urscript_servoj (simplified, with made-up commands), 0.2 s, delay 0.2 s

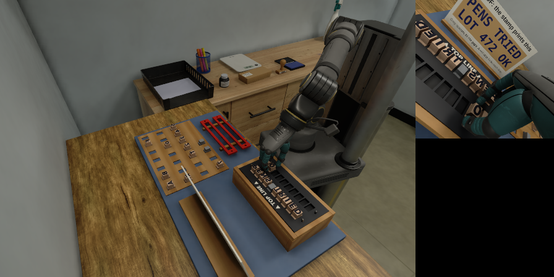R joints -16 -16 29 117 -16 49 44, 335 247 96, -3 -1 -100, 98 17 -3, 9, tips 20 20 104, 17 56 106, 4 28 69. Torso joints 381. Base. Camera 601 609 550, -19 -73 -65, -96 27 -1
servoj([-0.2767, -0.2824, 0.5110, 2.0382, -0.2856, 0.8639, 0.7637])
rq_move(227)
set_thumb([0.020, 0.020, 0.104])
set_index([0.017, 0.056, 0.106])
set_middle([0.004, 0.028, 0.069])
set_torso([0.381])
set_base([0.000, 0.000, 0.0000])

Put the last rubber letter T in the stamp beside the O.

servoj([-0.2787, -0.2862, 0.5017, 2.0175, -0.2762, 0.8850, 0.7458])
rq_move(223)
set_thumb([0.019, 0.020, 0.104])
set_index([0.017, 0.057, 0.106])
set_middle([0.005, 0.028, 0.069])
